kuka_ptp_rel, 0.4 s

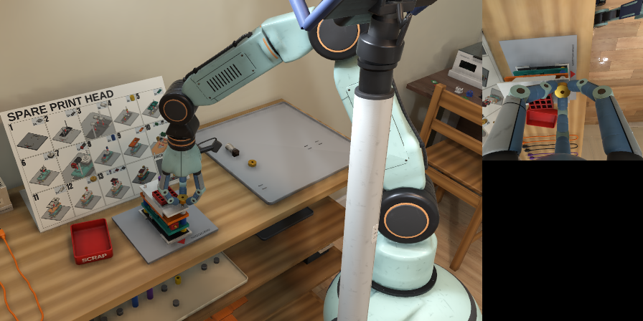R joints -36 17 106 -7 50 -105, 362 267 123, 0 0 -100, -82 57 0, 19, tips 0 -18 146, 15 9 146, -15 9 146. Torso joints 251. Base. Camera -354 725 826, 61 -54 -57, -63 -77 6

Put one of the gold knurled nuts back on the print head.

PTP_REL {A1 0.00, A2 0.74, A3 0.23, A4 -0.11, A5 -0.96, A6 0.16}
GRIP(4.5)
